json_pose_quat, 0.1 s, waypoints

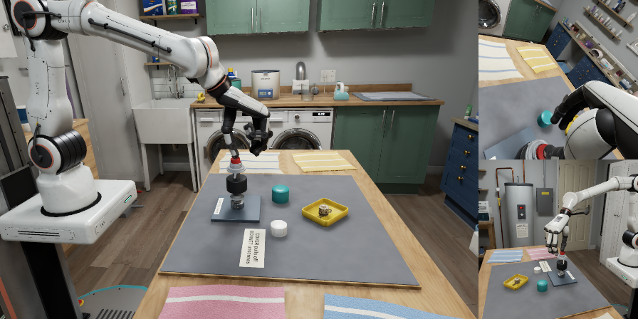R 610 49 1061, -1 0 -100, 83 55 -1, 41, tips 22 35 176, 33 97 178, 9 97 177, -14 57 94, -30 56 84. Camera 698 -741 1331, -12 93 -35, 99 12 -3
{"arm": {"position": [0.610, 0.049, 1.061], "rotation": [0.003, -0.474, -0.880, 0.003], "gripper": 0.041, "thumb": [0.022, 0.035, 0.176], "index": [0.033, 0.097, 0.178], "middle": [0.009, 0.097, 0.177], "ring": [-0.014, 0.057, 0.094], "little": [-0.030, 0.056, 0.084]}}

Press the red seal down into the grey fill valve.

{"arm": {"position": [0.609, 0.050, 1.043], "rotation": [-0.002, -0.473, -0.881, -0.004], "gripper": 0.040, "thumb": [0.021, 0.037, 0.177], "little": [-0.030, 0.055, 0.084]}}
